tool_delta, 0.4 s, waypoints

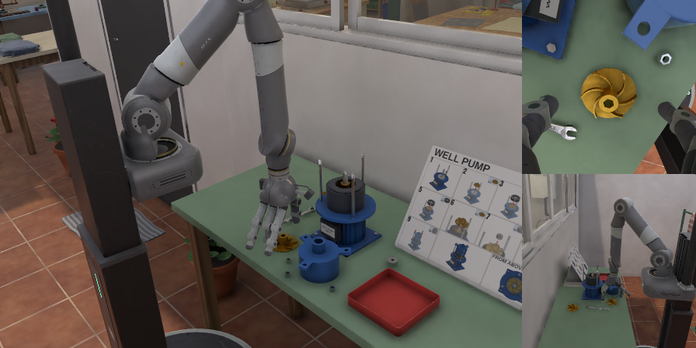R -2 839 1288, 0 100 0, -55 0 -83, 124, tips 0 -75 176, 30 123 158, 0 72 178, -30 124 157. Camera 891, -4 45 89, 100 8 0

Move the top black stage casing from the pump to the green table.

R508461412500500500501t500500500i500502498m500500500r500500501
